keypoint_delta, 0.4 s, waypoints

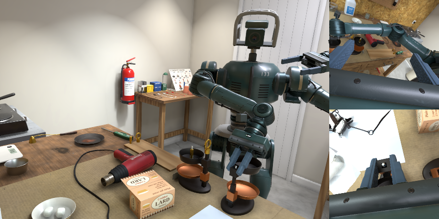R 227 347 657, -51 71 -49, -69 0 73, 23. L 506 52 954, -97 21 -13, -18 -26 95, 110. Base. Camera 1394, 1 25 97, 100 -5 0

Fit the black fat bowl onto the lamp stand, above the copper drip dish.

R500526500486501518517500485 L500500500 B500500500
